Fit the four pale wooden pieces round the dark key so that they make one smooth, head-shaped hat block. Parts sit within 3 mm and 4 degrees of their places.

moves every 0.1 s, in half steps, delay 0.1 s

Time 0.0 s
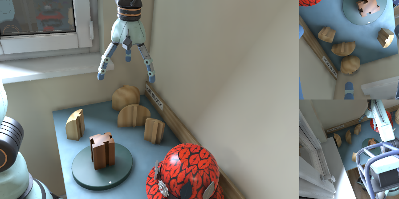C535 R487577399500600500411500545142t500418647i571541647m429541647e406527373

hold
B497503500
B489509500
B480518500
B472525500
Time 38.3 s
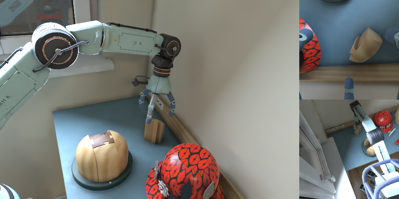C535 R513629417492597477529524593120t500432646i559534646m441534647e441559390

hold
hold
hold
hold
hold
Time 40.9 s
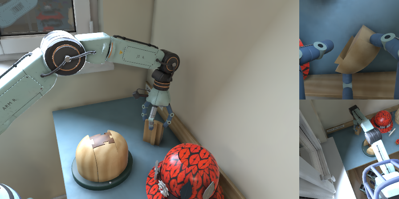C535 R514644419492597477531525592067t500465645i542519646m460519646e445565392

hold
hold
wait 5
R500484500
R500466500
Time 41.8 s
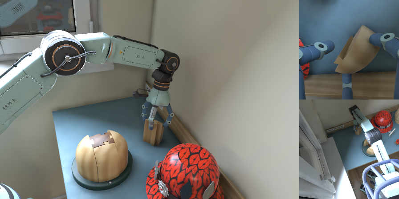C535 R514644419492597477531525592067t500466644i542519646m459518646e445565392

R498436499
R493414498500498500500
R478396489502490499500
R459392478502480499500
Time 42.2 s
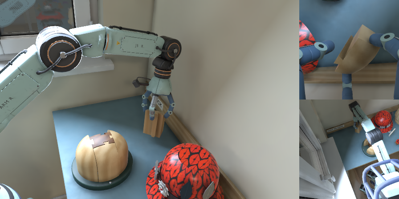C535 R513629418492597477530524592067t500466644i542519646m459518646e443562391

R434400464502470499500
R415414455500462500500
R405442452501458502500
R403468450501454502500
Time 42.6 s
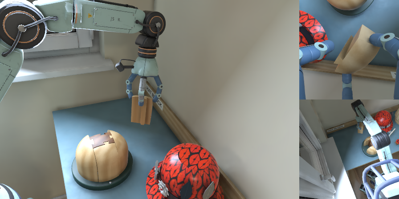C535 R498609410499597477507523597067t500466644i542519646m459518646e426544383

R403486450502454501500
R403494450502456501500
R409498451501458502500
R422500458501462502500
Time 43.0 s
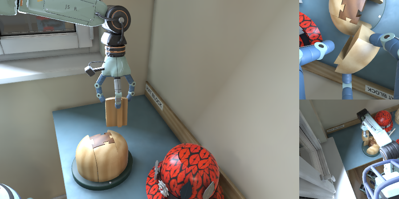C535 R477606399506598480474521594067t500466644i542518646m459518646e401531372

R444500470501474502500
R464502481501484502500
R485502492
hold
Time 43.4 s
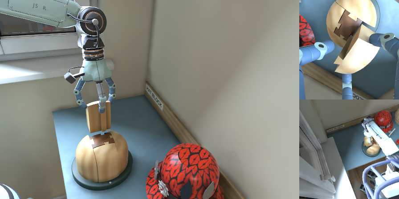C535 R466607393509598482457520588067t500466644i542518646m459518646e387527364

hold
R500498500500500500500
hold
hold
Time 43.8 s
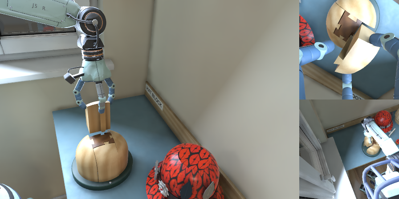C535 R466607393509598482457520588067t500466644i542518646m459518646e386527363

hold
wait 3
R498504501
R496508501
R496510501501500502500
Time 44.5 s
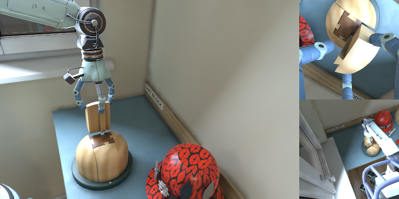C535 R466608393509598482457520588067t500466644i542518646m459518646e386527363

R498512501
R501512498
R501508498
R501508498
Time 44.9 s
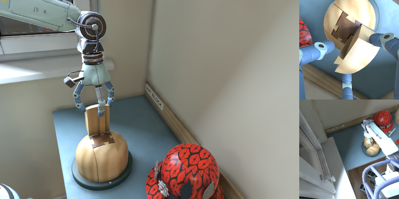C535 R466610393508598482457520588067t500466644i542518646m459518646e387527364

R499512498
hold
hold
hold
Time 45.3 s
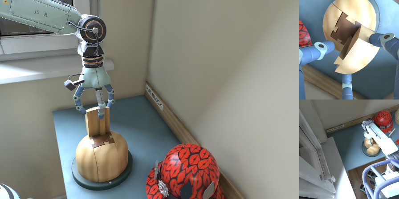C535 R466612392508598482457520588067t500466644i542518646m459518646e387527364

R500506500
R500518500
R499534502498500499500
R499546502493500496500
R499552502488500495500
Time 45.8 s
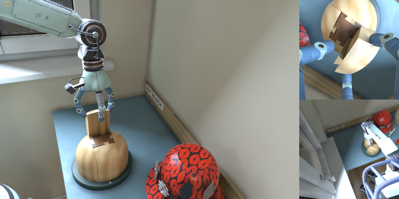C535 R466616393509598481457521588067t500466644i542518646m459518646e388527364

R497554503486500494500
R497554505485500492500
R497550505486500494500
R499538502491500496500
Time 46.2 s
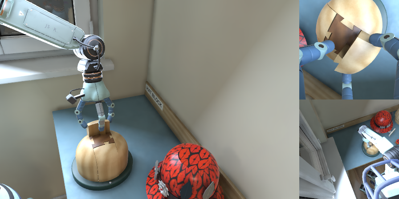C535 R466628393514595471458532585066t500466644i541518646m459518646e393529368

R500526500
R499512498
hold
hold
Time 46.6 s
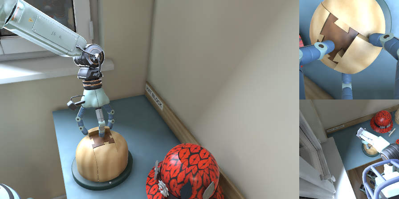C535 R465634393515593467459536584066t500466644i542518646m459518646e396530370

hold
Rt500499500i487496498m513496498
R499496502t500491502i495501500m505501500
R499494502t500478503i507508501m492508501
Rt500474502i514512501m486512501
R500494500t500480500i514512500m485513500
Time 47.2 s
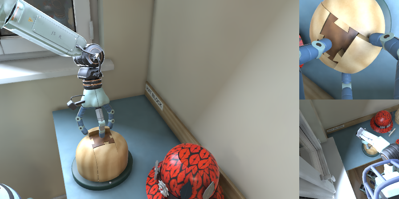C535 R465634393515593467459536584075t500457646i543519647m458519647e396530370

R501492502i508508499m491509499
Rm497504499
hold
Rm501500500
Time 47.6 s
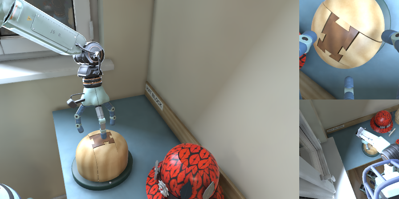C535 R465632394515593467459536584110t500437647i555531647m445532647e396529370

hold
R499496498t500495500i504502500m497502500
R498480499502500501500t500483500i514508500m486508500
R495460497505500503500t500483500i515509500m485509500
R490426493514500506500t500488500i512507500m488507500
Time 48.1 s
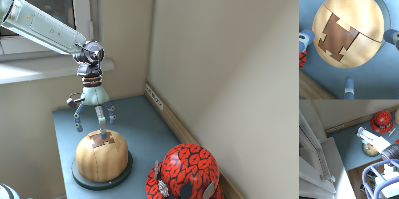C535 R465631393515594468459535584121t500431647i559534647m441534647e395529369

R482398486524500512500t500494500
R474396480533500516500
R471412479536500517500t500499500
R477444484529500515500t500501500
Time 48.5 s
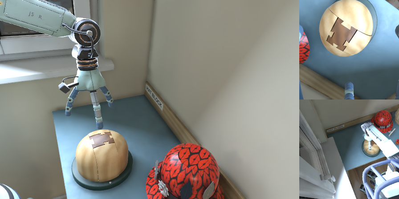C535 R461612391508598484457517588142t500417647i571541647m429541647e383527362

R487476491517500510500
R495494497508500506500
hold
hold
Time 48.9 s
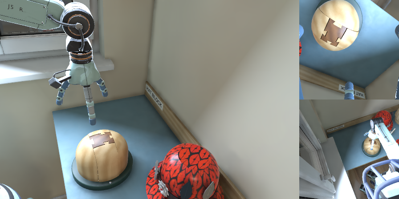C535 R457604389500600500456500590142t500418647i571541647m429541647e377527361

hold
hold
hold
hold
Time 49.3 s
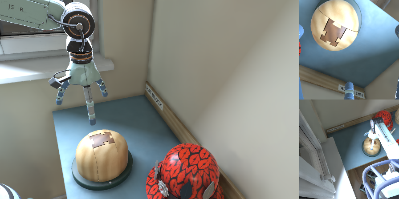C535 R457604389500600500456500590142t500418647i571541647m429541647e377527361

hold
hold
hold
